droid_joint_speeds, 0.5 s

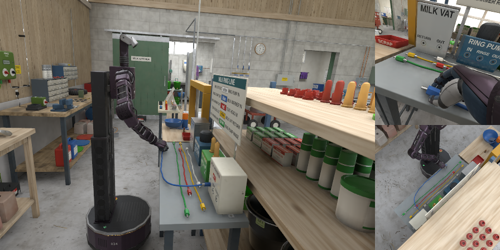R joints 13 62 -77 107 -45 -29 139, 335 -176 865, 14 48 -87, 99 -10 10, 17, tips 13 24 105, 20 52 106, 5 54 106, -8 34 55, -18 33 50. Torso joints 837. Base. Camera 296 -1679 1431, 13 96 -24, 99 -12 6

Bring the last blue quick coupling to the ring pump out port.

[0.00, 0.05, 0.00, 0.12, 0.09, -0.10, -0.03, 1.00, 0.004, 0.047, -0.019, -0.004, -0.023, -0.009, 0.000, -0.017, -0.011, 0.000, 0.000, -0.006, 0.001, 0.000, -0.003, 0.000, 0.000, 0.000, 0.000]
